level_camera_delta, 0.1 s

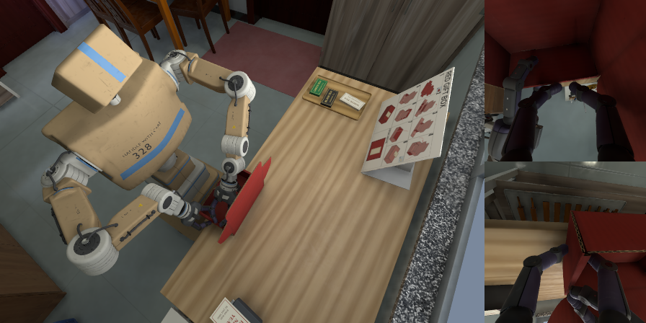R -226 927 208, 39 92 -8, 47 -13 87, 5, tips 0 -2 145, 0 20 146. L -175 871 197, -32 68 -66, 84 -12 -53, 10, tips 0 14 146, 0 -13 146. Base. Camera 962, -9 89 45, 100 10 0

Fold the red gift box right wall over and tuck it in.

R500499500500500500495t500522487i500467483 L502506501502499498515t500500500i500485505 B500500500
